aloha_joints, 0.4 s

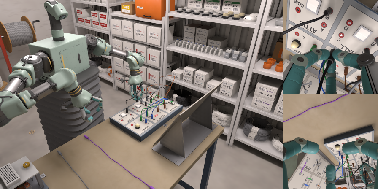R joints 79 62 -69 136 -122 96 112, 397 -202 235, 23 31 -92, -41 89 20, 44, tips 0 -30 133, 26 15 132, -26 15 133. L joints 52 45 -53 128 -151 117 163, 429 164 140, 18 -24 -95, -64 70 -30, 7, tips 0 12 145, 9 -5 146, -11 -6 146. Torso joints 449. Base. Camera 1012 -833 841, -41 76 -50, 88 47 -1
[0.914, 0.786, -0.917, 2.228, -2.632, 2.040, 2.837, 0.05, 0.000, 0.012, 0.145, 0.009, -0.005, 0.146, -0.011, -0.006, 0.146, 1.375, 1.090, -1.202, 2.381, -2.133, 1.671, 1.954, 0.31, 0.000, -0.030, 0.133, 0.026, 0.015, 0.132, -0.026, 0.015, 0.133, 0.449, 0.000, 0.000, 0.000]

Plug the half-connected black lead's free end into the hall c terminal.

[0.802, 0.783, -0.939, 2.198, -2.724, 1.962, 2.884, 0.05, 0.000, -0.004, 0.136, -0.014, 0.006, 0.129, 0.014, 0.006, 0.128, 1.228, 1.268, -1.283, 2.265, -2.197, 1.693, 2.005, 0.31, 0.000, -0.029, 0.132, 0.026, 0.015, 0.132, -0.026, 0.015, 0.133, 0.449, 0.000, 0.000, 0.000]
